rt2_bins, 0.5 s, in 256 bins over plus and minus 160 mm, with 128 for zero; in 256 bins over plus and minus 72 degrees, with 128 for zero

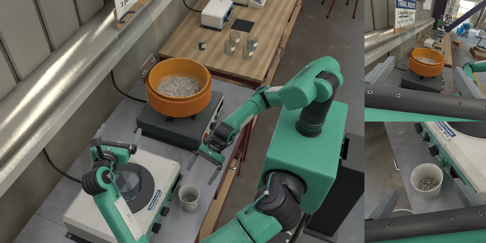R 396 30 165, 22 77 -60, 96 -28 -1, 103. L 610 216 558, 21 -97 -9, -98 -21 1, 110. Camera 123 825 1438, 27 -61 -74, -92 -40 -1

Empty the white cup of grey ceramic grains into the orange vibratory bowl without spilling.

0 128 133 114 129 128 127 16 128 128 128 128 128 128 0
